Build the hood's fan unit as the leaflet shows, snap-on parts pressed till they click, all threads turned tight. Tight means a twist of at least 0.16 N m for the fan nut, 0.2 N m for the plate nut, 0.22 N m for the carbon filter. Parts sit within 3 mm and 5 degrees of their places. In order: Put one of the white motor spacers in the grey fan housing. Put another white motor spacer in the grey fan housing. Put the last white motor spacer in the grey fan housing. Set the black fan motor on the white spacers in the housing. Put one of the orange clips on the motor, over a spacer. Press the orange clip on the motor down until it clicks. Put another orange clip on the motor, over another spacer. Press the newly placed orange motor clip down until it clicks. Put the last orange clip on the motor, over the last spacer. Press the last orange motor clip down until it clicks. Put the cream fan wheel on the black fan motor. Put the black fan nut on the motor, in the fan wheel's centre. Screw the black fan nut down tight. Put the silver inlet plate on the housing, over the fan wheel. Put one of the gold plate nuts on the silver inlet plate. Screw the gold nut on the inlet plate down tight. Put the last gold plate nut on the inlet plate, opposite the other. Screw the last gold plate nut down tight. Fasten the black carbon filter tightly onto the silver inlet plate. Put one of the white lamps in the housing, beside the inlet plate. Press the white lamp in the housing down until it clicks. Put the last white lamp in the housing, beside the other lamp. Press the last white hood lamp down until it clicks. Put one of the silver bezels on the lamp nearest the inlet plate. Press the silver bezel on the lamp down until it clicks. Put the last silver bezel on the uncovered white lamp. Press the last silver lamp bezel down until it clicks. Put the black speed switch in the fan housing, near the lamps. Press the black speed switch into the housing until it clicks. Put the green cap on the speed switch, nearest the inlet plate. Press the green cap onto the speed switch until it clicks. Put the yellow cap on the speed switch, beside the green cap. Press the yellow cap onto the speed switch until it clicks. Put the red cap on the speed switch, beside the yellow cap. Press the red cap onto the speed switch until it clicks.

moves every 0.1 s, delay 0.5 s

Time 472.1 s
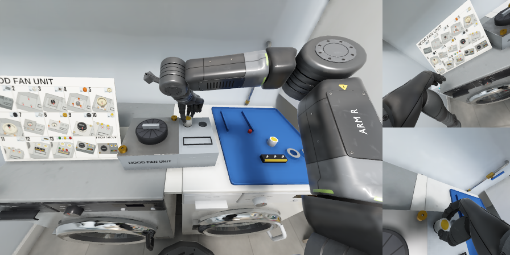C542 R500584352500600500547500588029t515525625i524568625m507570625r490543556l478542551e566524317 L378565256500600500525500403096t515512623i521394624m504394625r487393622l472396602e375562170 E480535

R501511500t501519495i499492498m499490496
R501510499t501514497i499494499m500493498
R502506499t500504499i500498500m500498500
Rt500499500i500501500m500501500
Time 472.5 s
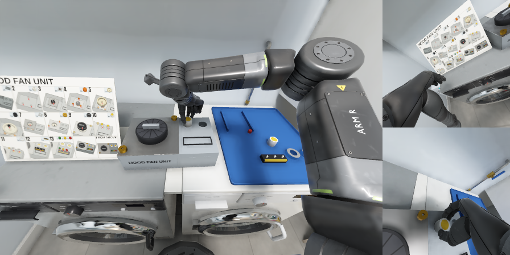C542 R500585353500600500547500588029t515526625i524568625m506570625r490543556l478542551e565524317 L378565256500600500525500403096t515512623i521394624m504394625r487393622l472396602e375562170 E480535

Rt500498500i500502500m500501500
R501500500t500498500i500502500m500502500
R501500500t500498500i500503500m500503500
Rt500496500i500504500m500504500
